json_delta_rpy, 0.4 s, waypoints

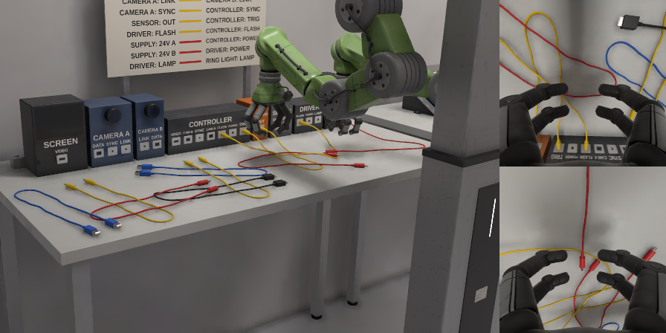R 388 -59 62, 0 1 -100, -97 25 0, 40, tips 19 -28 131, 18 28 131, -18 28 130, -18 -28 131. L 427 191 86, 0 0 -100, 0 100 0, 40, tips 18 28 130, 18 -27 130, -18 -27 130, -18 27 130. Base. Camera -954 1294 551, 76 -57 -30, -60 -80 2

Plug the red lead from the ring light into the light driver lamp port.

{"right": {"position": {"x": 0.1, "y": 4.5, "z": 0.2}, "rotation": {"roll": -0.3, "pitch": 0.0, "yaw": 0.0}, "thumb": {"thumb_x": 0.0, "thumb_y": 0.1, "thumb_z": 0.0}, "index": {"index_x": 0.0, "index_y": 0.8, "index_z": -0.1}, "middle": {"middle_x": 0.0, "middle_y": -0.3, "middle_z": -0.1}, "ring": {"ring_x": 0.0, "ring_y": 0.4, "ring_z": -0.1}}, "left": {"position": {"x": 0.1, "y": 4.7, "z": -1.1}, "rotation": {"roll": -0.3, "pitch": 0.0, "yaw": 0.0}, "grip": 0.32, "thumb": {"thumb_x": 0.0, "thumb_y": 0.2, "thumb_z": -0.3}, "index": {"index_x": 0.0, "index_y": -0.2, "index_z": 0.1}, "middle": {"middle_x": 0.0, "middle_y": -0.2, "middle_z": 0.1}, "ring": {"ring_x": 0.0, "ring_y": 0.2, "ring_z": 0.1}}, "base": {"forward": -0.8, "left": -12.0, "turn_left": 0.0}}
